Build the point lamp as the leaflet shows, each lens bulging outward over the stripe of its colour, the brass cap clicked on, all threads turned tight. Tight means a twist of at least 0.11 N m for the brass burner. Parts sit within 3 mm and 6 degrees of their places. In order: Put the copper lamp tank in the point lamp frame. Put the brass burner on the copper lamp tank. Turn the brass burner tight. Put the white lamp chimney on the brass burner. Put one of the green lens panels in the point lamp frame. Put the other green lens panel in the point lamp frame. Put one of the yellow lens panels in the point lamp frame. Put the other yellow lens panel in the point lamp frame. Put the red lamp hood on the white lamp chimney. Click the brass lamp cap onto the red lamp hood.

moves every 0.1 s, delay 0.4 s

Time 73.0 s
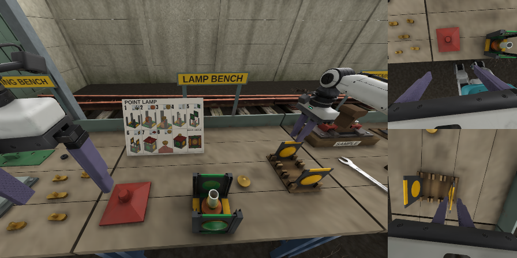C538 R611604360500600503495497600027e614541283 L437565279500600500599500515128e372517247 E491537

R500505500
R500502500500500500500
R500501500
hold
hold
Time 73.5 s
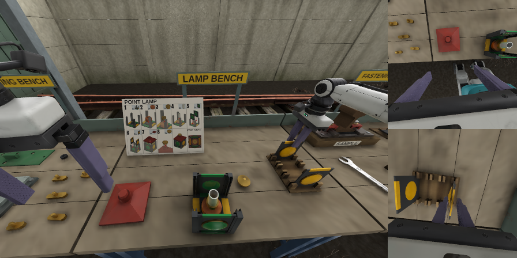C538 R611611360500600503495497600027e614543282 L437565279500600500599500515128e372517246 E491537

hold
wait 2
R500492500
R500482500
R498472499500501500500
R493466497500502500500
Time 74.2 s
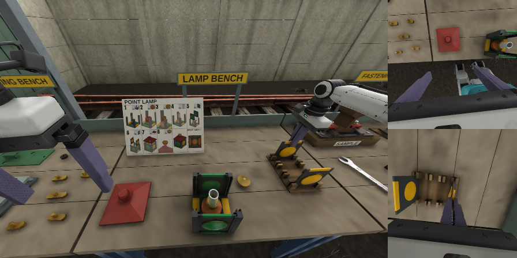C538 R611612360500600504495496600004e614543282 L437565279500600500599500515128e372517246 E491537

R481464490500507500500
R469466483500513500500
R459470478499517500500
R452474475499520501500e502489496
R449478473499521501500
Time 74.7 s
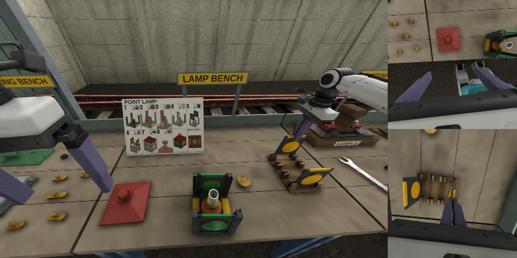C538 R610601359500600504496496600004e614540282 L437565279500600500599500515128e372517246 E491537

R448481472499521501500
R447484472498521501500
R446485472498522501500
R445487472499522501500
R446488471499522501500e487488512
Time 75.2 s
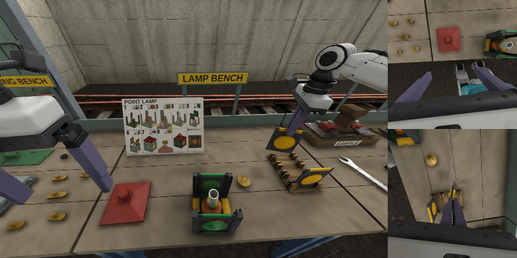C538 R587585348501600504528496596004e617534278 L437565279500600500599500515128e372516246 E491537

R445489471499522501500e483484514
R445490471499522501500
R444492471499522502500
R444493471499523502500
R445495471499523501500e466483519
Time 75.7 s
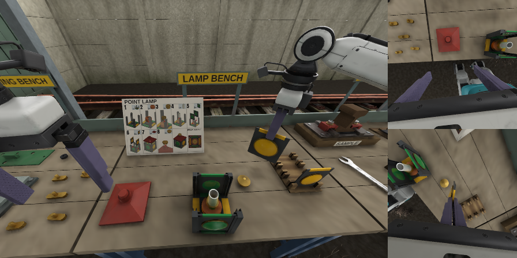C538 R558578332502600502564497577004e612530283 L437565279500600500599500515128e372516247 E491537

R444496471499522501500e464481517
R444498471499522502500e461482515
R445499472499522502500e459483513
R450501474499520501500
R457503478500517501500
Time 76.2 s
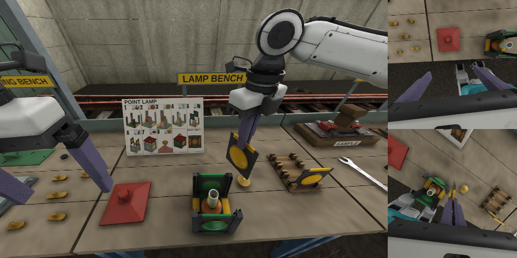C538 R529573317502600501590498543004e597522293 L437565279500600500599500515128e372517247 E491537

R469503484500512501500
R481502491500508501500
R491501496
hold
R500499500499500501500
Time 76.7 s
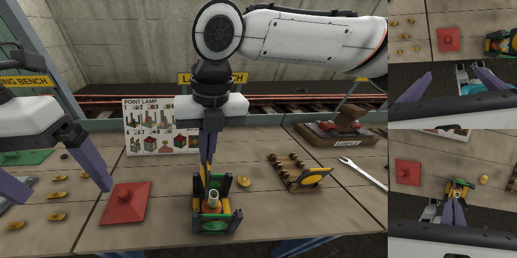C538 R501573302501600501600499506004e575513300 L437565279500600500599500515128e372516247 E491537

hold
R500500500500500500500
R500505500
R500510501500500500500
R500513501
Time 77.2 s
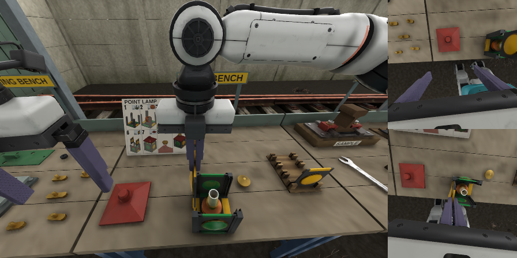C538 R496574300500600500600500499004e571512300 L437565279500600500599500515128e372516247 E491537

R501515500
R501520500
R500527500e501509504
R500537500e500513505
R499543500
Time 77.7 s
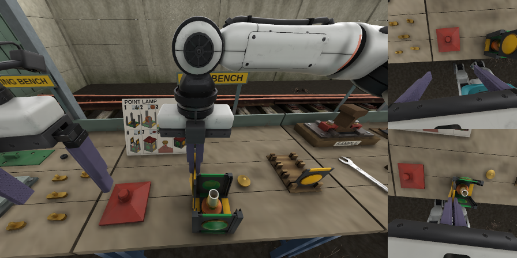C538 R496578300500600500600500499004e571514301 L437565279500600500599500515128e372517246 E491537

R500543499
R500539500
R500529500
R500518500
R500511500
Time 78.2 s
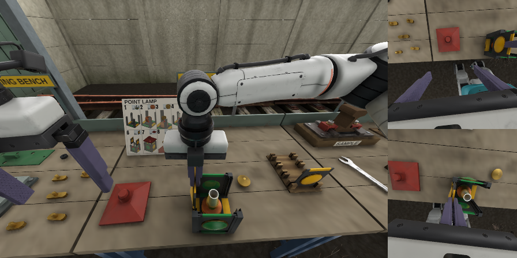C538 R496593300500600500600500499004e571521304 L437565279500600500599500515128e372517247 E491537

R500508500
R500504500
hold
R500500500
hold
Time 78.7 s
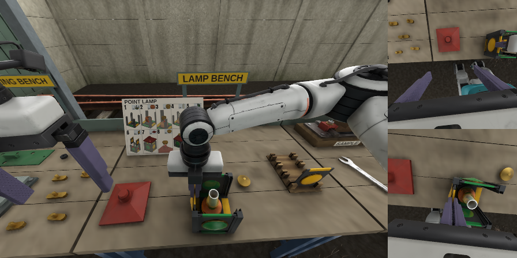C538 R496609300500600500600500499004e570529306 L437565279500600500599500515128e372516246 E491537

R500500500500500500517
hold
hold
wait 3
R500499500
R500492500
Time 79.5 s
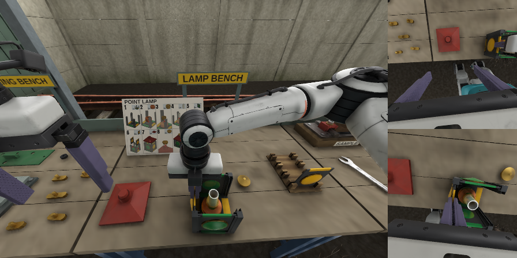C538 R496611300500600500600500499004e570529306 L437565279500600500599500515128e372516247 E491537

R501484500500501501506
R504475501500502501500e507485495
R510469502500503500500
R525471504500509500500
R541478507499515500500
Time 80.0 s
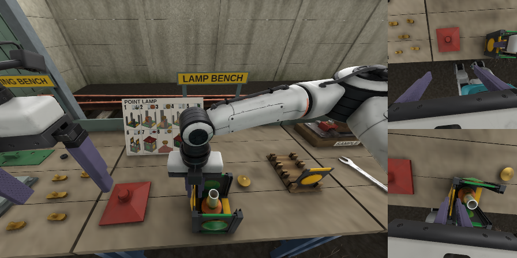C538 R496609300500600500600500499021e570529306 L437565279500600500599500515128e372516246 E491537

R552486510499519500500
R557492511500521500500e553501473
R558497511500522500500e551505469
R559500511500522500500e549510465
R560503511500522499500
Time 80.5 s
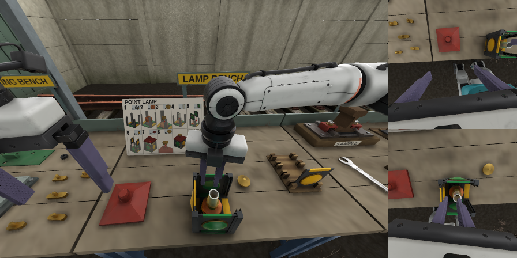C538 R510595303498600500598502481027e583522301 L437565279500600500599500515128e372517246 E491537

R559504511500522499500
R559505512500521499500
R560506512500522499500
R560508512501522499500
R559508512501522499500
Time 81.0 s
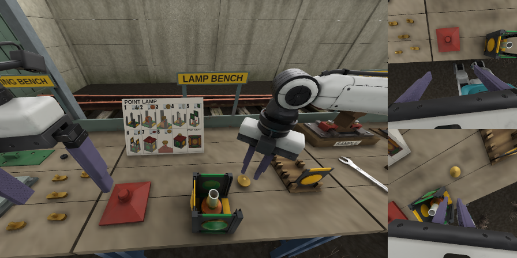C538 R542594309498600501582502443027e611527283 L437565279500600500599500515128e372517246 E491537

R559508512500522499500
R559508512500521499500
R559508512501521499500
R558508512501522499500
R553507511501520499500
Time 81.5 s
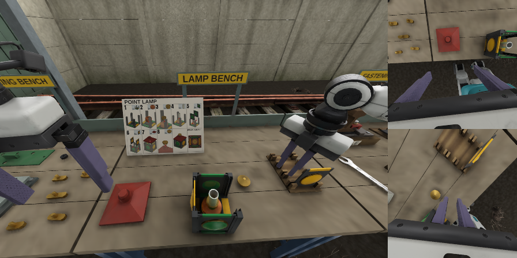C538 R575598315498600502551503414027e627538262 L437565279500600500599500515128e372517246 E491537

R546505509501516499500
R533503507501512499500
R519501505500507499500
R508500502500503499500
R502500501
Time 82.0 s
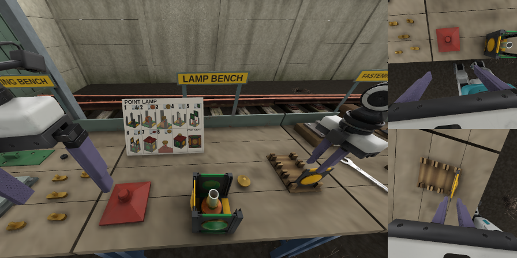C538 R605602321499600503515503401027e631543249 L437565279500600500599500515128e372517246 E491537

hold
hold
R500504500
R500509500
R500516500
R500520500
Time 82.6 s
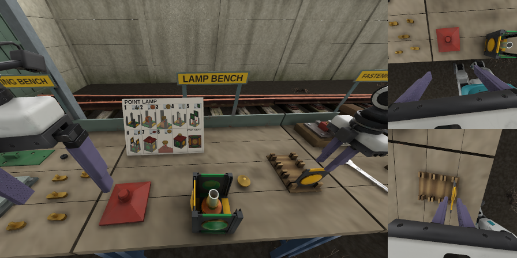C538 R613602322500600504505504400027e632544248 L437565279500600500599500515128e372517247 E491537

R500517500
R500511500500500500474
R500506500
hold
hold
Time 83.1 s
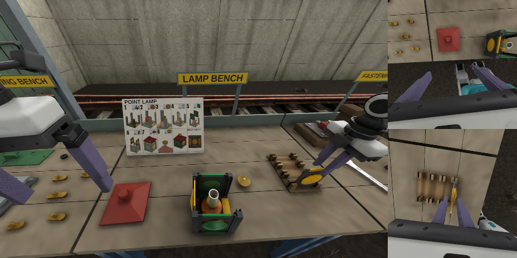C538 R613609322500600503506503400027e632544247 L437565279500600500599500515128e372517246 E491537

R500500500
hold
hold
hold
hold
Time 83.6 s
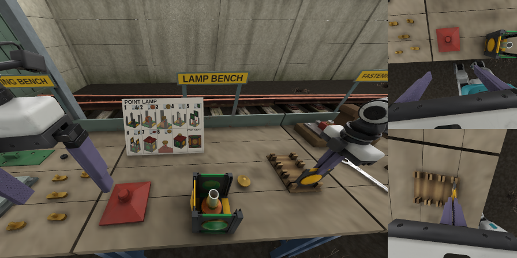C538 R613612322500600503505503400004e632545247 L437565279500600500599500515128e372517246 E491537

R500492500
R499482500
R497471500500499500500
R493463498500496500500
R480461494500490500500
R466462491500483500500
R454466489499477500500
R448472487499474500500
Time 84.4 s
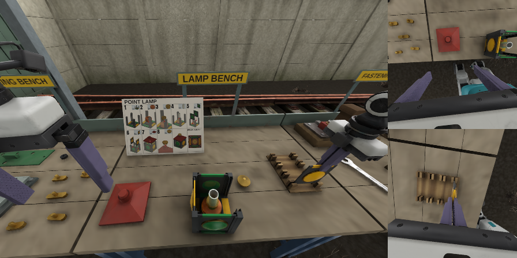C538 R613605322500600503506503400004e632544248 L437565279500600500599500515128e372517246 E491537

R444476485499473500500
R443479484499472500500
R442483484499471500500e488481526
R441485485499470500500e485479529
R440487485499470500500
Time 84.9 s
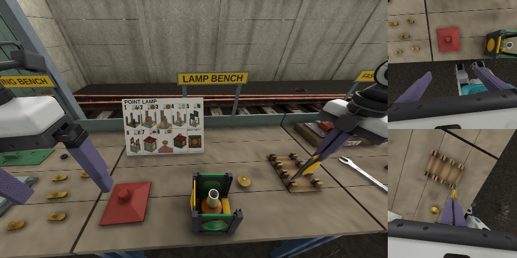C538 R593586317499600503539503408004e630541254 L437565279500600500599500515128e372517246 E491537

R439490484499470500500
R439492484499470500500
R441494484499470500500
R447497486499473501500e466483531
R455500489499478501500e468486525
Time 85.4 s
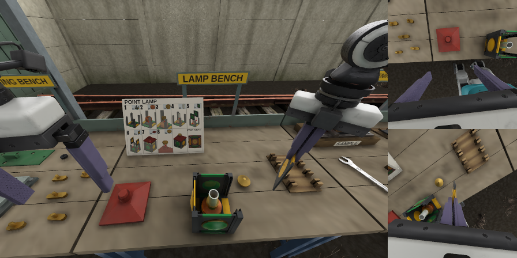C538 R561576309500600502582501443004e622531269 L437565279500600500599500515128e372517247 E491537

R469501492499485501500e477490516
R481501495500491501500e486497510
R491500498e495499504
R498500500500499500500
hold
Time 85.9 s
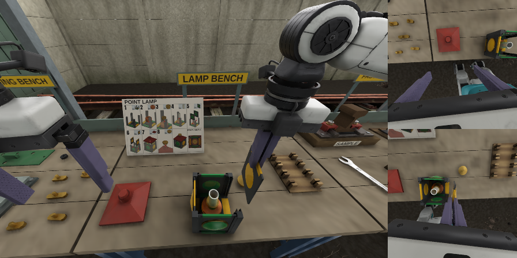C538 R532574301501600500600500491004e604522288 L437565279500600500599500515128e372517247 E491537

hold
R500505501
R500511501
R500513500
R500515500
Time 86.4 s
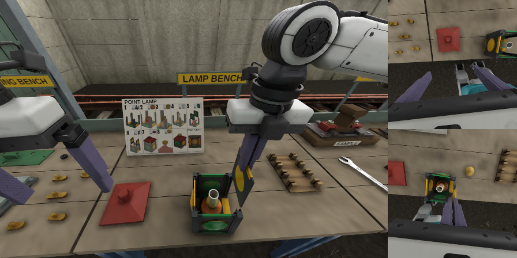C538 R527574300500600500600500499004e600520290 L437565279500600500599500515128e372517247 E491537

R500520500
R500526500
R500536500
R500544500
R500544500
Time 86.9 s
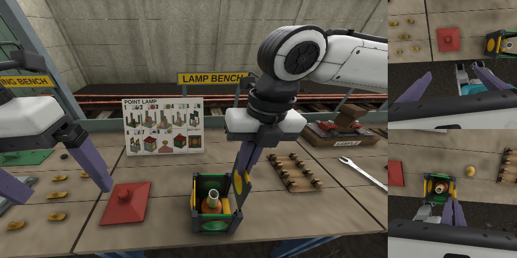C538 R527580300500600500600500499004e601523291 L437565279500600500599500515128e372517246 E491537

R500539499e502514502
R500529499
R500518500
R500512500
R500508500
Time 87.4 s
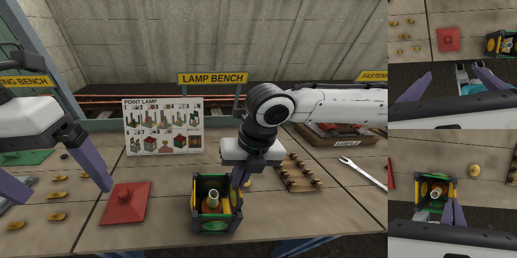C538 R527600300500600500600500499004e602533293 L437565279500600500599500515128e372517246 E491537

R500504500
hold
hold
R500501500499500500517
hold
